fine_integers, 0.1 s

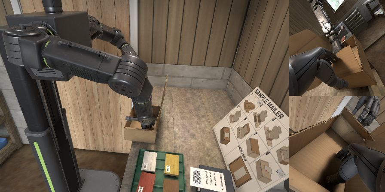R 399 40 834, 1 0 -100, 7 100 0, 59, tips 13 3 104, 16 74 105, 3 76 105, -11 77 102, -23 78 91. L 368 193 922, 11 -31 -95, -30 90 -33, 62, tips 13 -2 105, 19 -78 105, 3 -76 106, -10 -77 102, -23 -78 90. Base. Camera 465 -686 1440, -9 87 -48, 99 11 2
39868,3964,83428,1144,31342,72,5879,1262,334,10423,1628,7378,10512,321,7569,10455,-1051,7689,10208,-2318,7802,9063,36840,19262,92187,-4858,29980,-5012,6234,1292,-212,10473,1868,-7773,10518,318,-7638,10572,-1012,-7734,10246,-2319,-7835,9041,0,0,0

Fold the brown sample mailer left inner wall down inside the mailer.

39720,3807,82595,1071,31370,-10,6051,1233,275,10436,1742,7579,10536,327,7630,10484,-1048,7759,10177,-2305,7887,8992,37804,18446,90375,-3567,30245,-4194,6246,1297,-220,10475,1766,-7865,10517,321,-7635,10575,-1016,-7747,10246,-2318,-7803,9006,2,-2,-2
